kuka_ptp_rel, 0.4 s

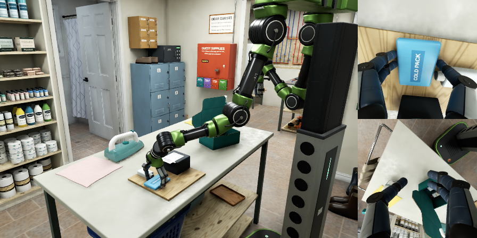R joints 10 1 131 -16 -95 -162, 461 -319 326, 0 0 -100, -82 57 0, 40, tips 0 -29 146, 12 28 146, -12 28 146. L joints 64 12 66 36 -55 116, 340 639 30, 0 0 -100, 96 27 0, 78, tips 0 47 145, 12 -48 147, -12 -48 147. Torso joints 841. Base. Camera -554 1192 671, 75 -59 -29, -61 -79 0

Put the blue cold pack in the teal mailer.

R: GRIP(40.4)
L: PTP_REL {A1 -0.06, A2 -0.55, A3 2.40, A4 -0.75, A5 -1.45, A6 1.36}
L: GRIP(60.1)
L: SET_thumb({thumb_x 0.0, thumb_y -13.9, thumb_z -0.8})
L: SET_index({index_x 0.0, index_y 10.7, index_z -0.1})
L: SET_middle({middle_x 0.0, middle_y 10.4, middle_z -0.3})
